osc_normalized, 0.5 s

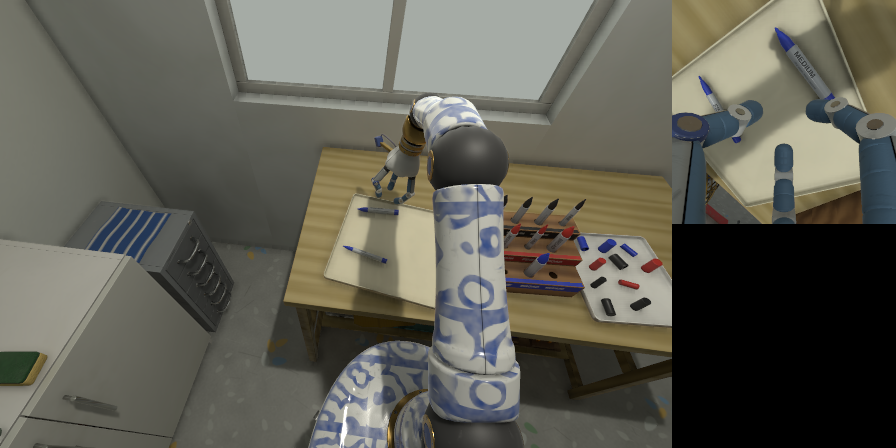R 624 91 128, -7 19 -98, 34 -92 -21, 43, tips 0 -29 147, 26 15 147, -26 15 146. Base. Camera 15 161 750, 61 8 -79, 13 -99 0

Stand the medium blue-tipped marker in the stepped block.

[0.093, 0.180, -0.329, -0.241, -0.100, 0.149, 0.40, 0.000, 0.000, 0.000, 0.000, 0.000, 0.000, 0.000, 0.000, 0.000, 0.000, 0.000, 0.000]
